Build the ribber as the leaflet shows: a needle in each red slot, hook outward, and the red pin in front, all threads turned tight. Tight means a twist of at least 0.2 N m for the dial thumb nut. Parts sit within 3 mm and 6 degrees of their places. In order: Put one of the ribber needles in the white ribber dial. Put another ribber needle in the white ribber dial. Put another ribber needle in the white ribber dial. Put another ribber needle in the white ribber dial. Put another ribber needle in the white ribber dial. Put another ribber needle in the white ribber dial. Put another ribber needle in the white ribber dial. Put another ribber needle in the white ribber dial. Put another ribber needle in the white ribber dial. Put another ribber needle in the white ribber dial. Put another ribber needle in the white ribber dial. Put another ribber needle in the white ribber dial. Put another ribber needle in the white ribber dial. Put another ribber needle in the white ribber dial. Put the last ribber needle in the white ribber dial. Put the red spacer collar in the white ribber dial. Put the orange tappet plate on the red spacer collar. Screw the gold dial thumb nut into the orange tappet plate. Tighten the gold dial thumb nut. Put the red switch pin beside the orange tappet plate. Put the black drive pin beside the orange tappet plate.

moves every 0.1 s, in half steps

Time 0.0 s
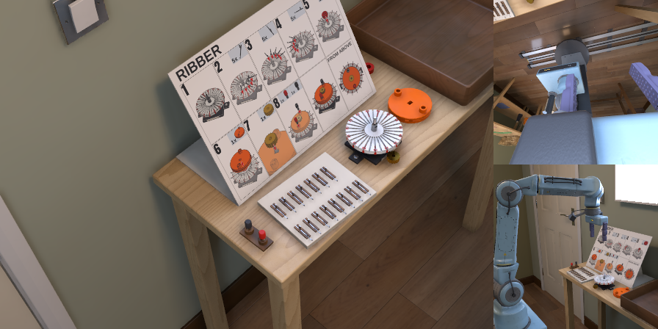C550 R593697487501600499573500568072e621644410

R500500500500500500460
R487512494500500500460
R464532487500500500460
R439554480500502500460
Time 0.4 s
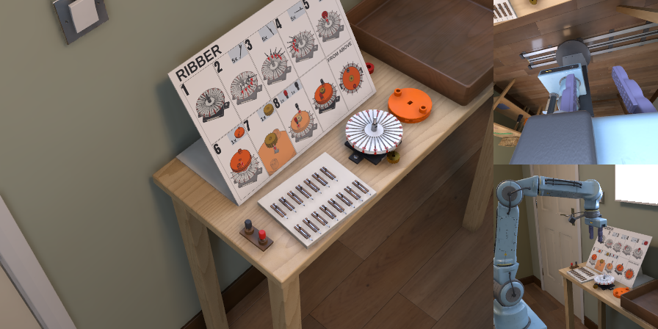C550 R588701485501600499573500568042e620644410

R423570475500502500463
R412578469500502500500
R410580469
R411580468502502501500
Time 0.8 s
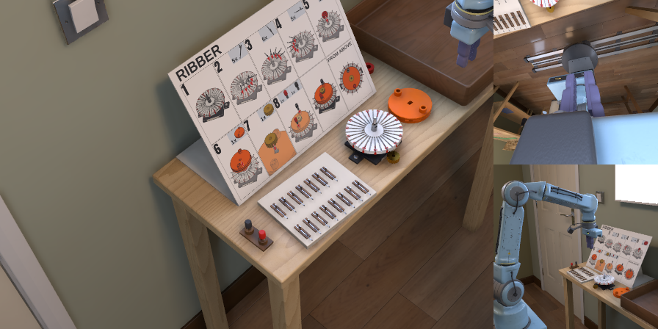C550 R569718479501600499574500567012e613645412

R411582468502504501500
R411580468
R410580469499502502500
R410580469499502502500
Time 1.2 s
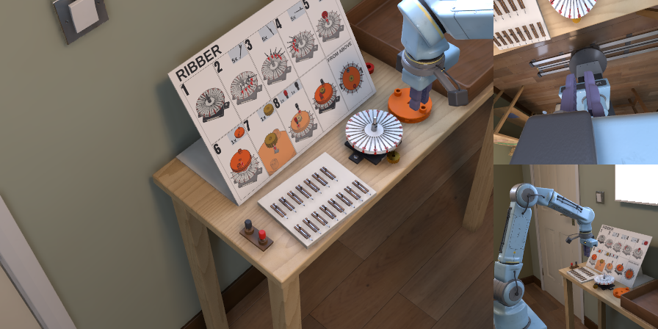C550 R550736472500600499576500566012e601649416

R411582471
R415586472502502501500
R424592473502504501500
R436600478
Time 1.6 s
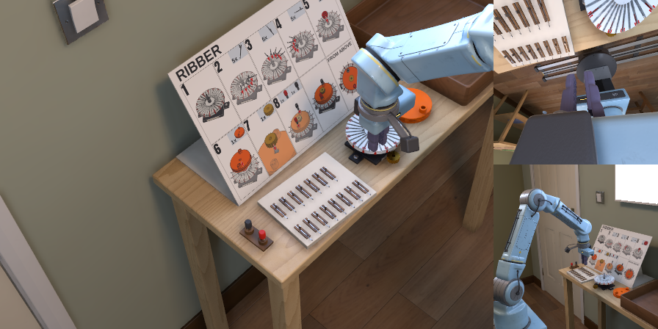C550 R533755466500600500577500564012e584656420

R453604486
R473590492e440542514
R490568497
R498538499
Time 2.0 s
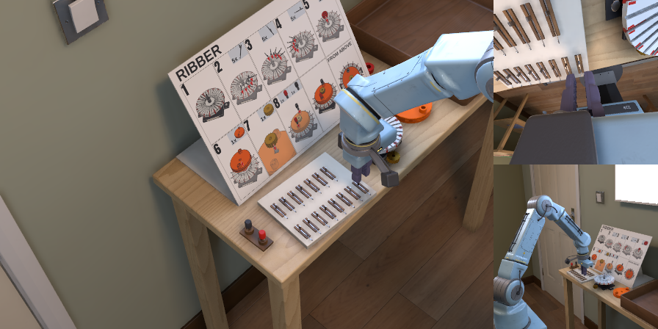C550 R528773464500600500577500564012e572665423

R500514503
hold
hold
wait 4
R503510500498502499500
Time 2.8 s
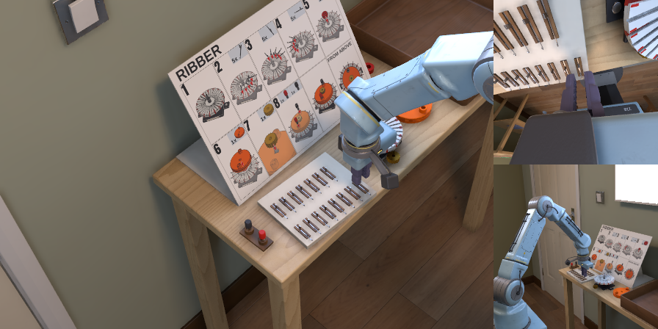C550 R528774464500600500577500564012e571665424

R506518499
R504518501
R503512502
R502510501
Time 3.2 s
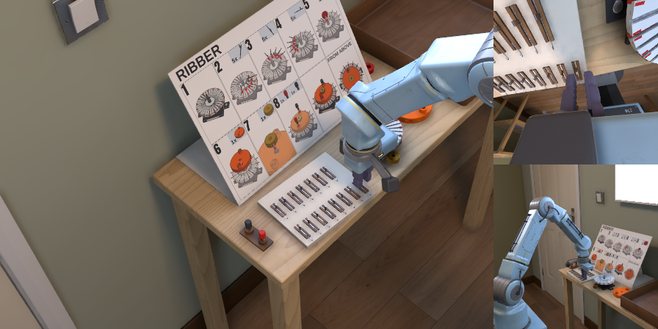C550 R529777465501600500577500563012e570667425

R502508501
R502504501
hold
hold
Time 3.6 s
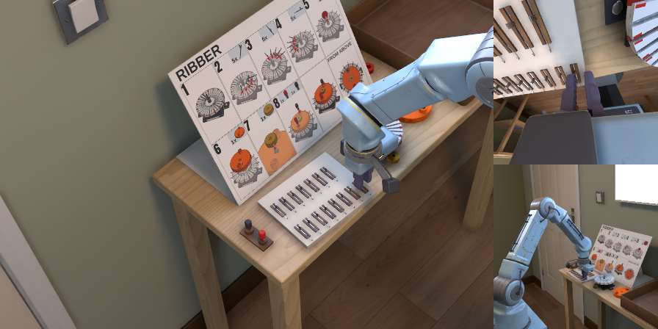C550 R529778465501600500577500563012e569667426

R500500500500500500488
hold
hold
hold
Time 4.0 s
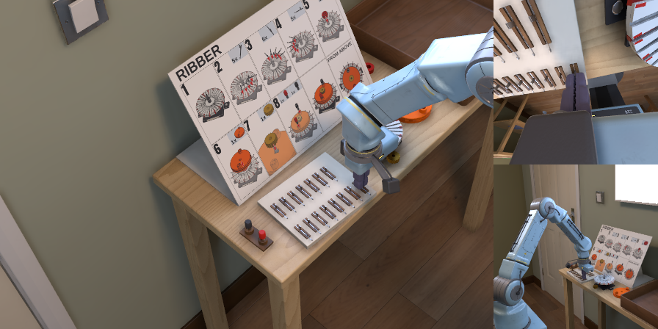C550 R529778465501600500577500563001e569667426

hold
hold
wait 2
R500466500
R503434505500498500500
